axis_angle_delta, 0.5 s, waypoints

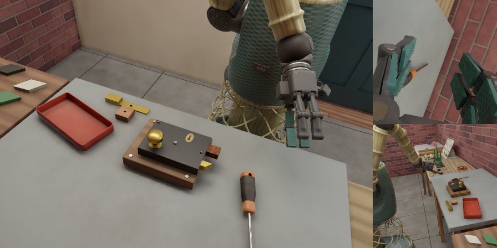R 610 200 121, 79 43 -44, 43 13 90, 58. Camera 1107 143 540, -65 -30 -70, -49 87 8

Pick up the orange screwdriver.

position: 7.6 -2.1 -3.2; rotation: -0.79 -0.22 0.57 55.4
